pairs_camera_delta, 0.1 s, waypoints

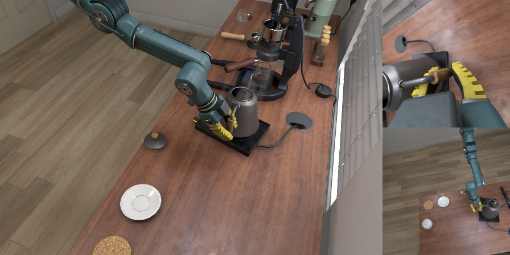R 124 15 931, 54 61 58, -39 79 -47, 22. Base. Camera 789, 2 -69 -72

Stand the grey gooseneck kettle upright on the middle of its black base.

position x=+0 y=+4 z=+5 rotation rx=+2.2 ry=+0.6 rz=-0.5 grip=-20 | base forward=+0 left=+1 turn_left=+0.0
